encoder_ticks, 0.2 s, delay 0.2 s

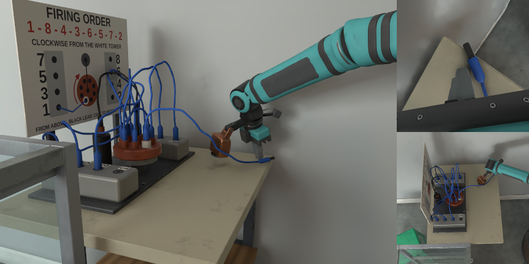R joints 56 17 96 -25 62 -73, 423 -681 820, -24 -31 -92, -48 86 -16, 0. Camera 571 387 1142, 5 -97 -22, -100 -5 0
2684,2236,3139,1768,2755,1219,0

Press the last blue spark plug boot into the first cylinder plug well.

2685,2232,3142,1768,2749,1222,0
